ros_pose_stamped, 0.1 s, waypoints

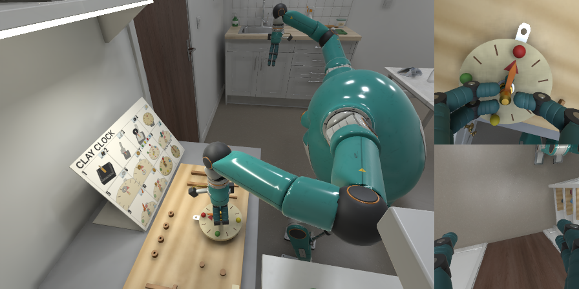R 386 -471 263, 0 0 -100, 0 100 0, 126, tips 0 -75 146, 12 74 147, -12 74 147. L 363 463 62, -1 0 -100, 43 -90 -1, 15, tips 0 17 129, 12 -16 130, -12 -16 130. Base. Camera 208 841 645, 30 -73 -61, -93 -36 -3
right_pose: {position: {x: 0.3864, y: -0.4710, z: 0.2629}, orientation: {x: 0.001, y: 1.000, z: 0.000, w: 0.000}}
right_gripper: {position: 0.1261}
right_thumb: {thumb_x: 0.0000, thumb_y: -0.0749, thumb_z: 0.1456}
right_index: {index_x: 0.0115, index_y: 0.0736, index_z: 0.1467}
right_middle: {middle_x: -0.0115, middle_y: 0.0736, middle_z: 0.1467}
left_pose: {position: {x: 0.3627, y: 0.4630, z: 0.0619}, orientation: {x: -0.975, y: -0.222, z: 0.005, w: 0.002}}
left_gripper: {position: 0.0152}
left_thumb: {thumb_x: 0.0000, thumb_y: 0.0166, thumb_z: 0.1290}
left_index: {index_x: 0.0115, index_y: -0.0156, index_z: 0.1301}
left_middle: {middle_x: -0.0115, middle_y: -0.0157, middle_z: 0.1302}
base: {forward: 0.0000, left: 0.0000, turn_left: 0.000}

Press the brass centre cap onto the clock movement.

right_pose: {position: {x: 0.3863, y: -0.4711, z: 0.2629}, orientation: {x: 0.001, y: 1.000, z: 0.000, w: 0.000}}
left_pose: {position: {x: 0.3627, y: 0.4630, z: 0.0719}, orientation: {x: -0.974, y: -0.226, z: 0.005, w: 0.002}}
left_index: {index_x: 0.0115, index_y: -0.0158, index_z: 0.1300}
left_middle: {middle_x: -0.0115, middle_y: -0.0152, middle_z: 0.1299}
base: {forward: 0.0003, left: 0.0001, turn_left: -0.001}
